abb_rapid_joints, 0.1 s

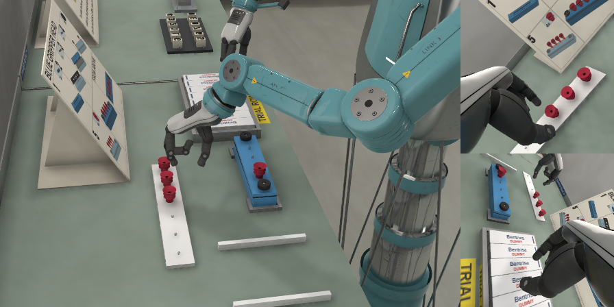R joints 50 80 -85 111 86 -24 -26, 356 -329 132, 0 0 -100, 67 74 0, 20, tips 15 22 124, 16 71 125, 6 43 74. L joints 48 13 -69 78 17 -65 55, 517 25 103, -1 0 -100, -99 17 1, 23, tips 15 -20 124, 15 -74 126, 6 -43 74. Torso joints 478. Base. Camera 645 1084 805, -17 -82 -54, -98 18 3
T_ROB_R: MoveAbsJ [49.9,80.3,-84.7,110.7,86.5,-24.1,-26.1], vmax, fine, tool0;
T_ROB_R: g_MoveTo 19.9;
T_ROB_R: Set_thumb [14.9,22.3,124.3];
T_ROB_R: Set_index [15.6,71.1,125.1];
T_ROB_R: Set_middle [5.9,43.3,74.3];
T_ROB_L: MoveAbsJ [47.7,12.8,-69.3,78.2,17.3,-65.2,55.2], vmax, fine, tool0;
T_ROB_L: g_MoveTo 23.4;
T_ROB_L: Set_thumb [14.8,-20.1,124.3];
T_ROB_L: Set_index [15.1,-73.7,125.5];
T_ROB_L: Set_middle [6.2,-43.3,73.9];
Set_torso [478.0];
Set_base [0.0,0.0,0.0];

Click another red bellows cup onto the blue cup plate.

T_ROB_R: MoveAbsJ [49.9,80.3,-84.7,110.8,86.5,-24.1,-26.1], vmax, fine, tool0;
T_ROB_R: g_MoveTo 19.6;
T_ROB_R: Set_thumb [15.2,22.7,124.3];
T_ROB_R: Set_index [15.4,71.3,125.1];
T_ROB_R: Set_middle [6.3,43.3,73.9];
T_ROB_L: MoveAbsJ [49.5,8.7,-68.6,65.6,18.7,-57.5,51.5], vmax, fine, tool0;
T_ROB_L: g_MoveTo 23.5;
T_ROB_L: Set_thumb [15.0,-19.9,124.4];
T_ROB_L: Set_index [14.6,-73.7,125.5];
T_ROB_L: Set_middle [6.1,-43.4,74.1];
